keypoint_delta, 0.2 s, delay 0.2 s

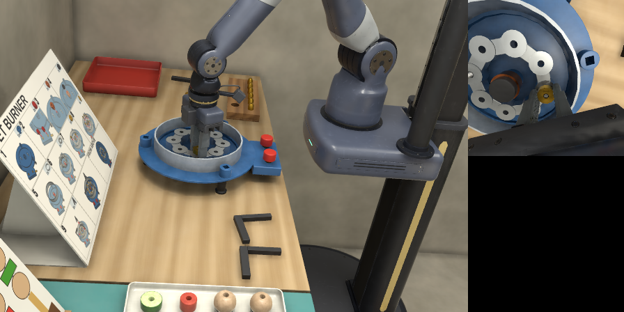R -14 614 1050, 0 100 0, 55 0 -84, 25. Base. Camera 701, 6 51 86, 99 -11 0

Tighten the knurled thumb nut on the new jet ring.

R500500500494499509506499491 B500500500
